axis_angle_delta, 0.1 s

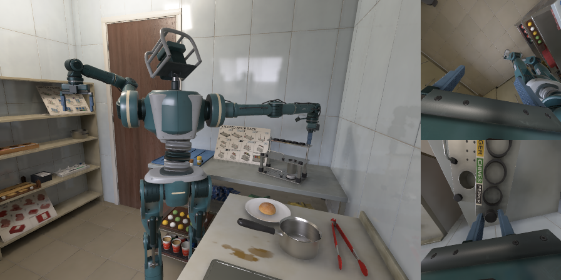R 37 -828 249, 0 0 -100, 80 -59 0, 31. L 154 472 425, 0 0 -100, 0 -100 0, 110. Base. Camera -1030 91 519, 94 -25 -22, -25 -97 3

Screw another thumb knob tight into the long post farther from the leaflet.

right position: 0.0 0.0 0.0; rotation: 0.00 0.00 -1.00 26.5; gripper: 0.0
left position: 0.0 0.0 0.0
base: 0.0 0.0 0.0
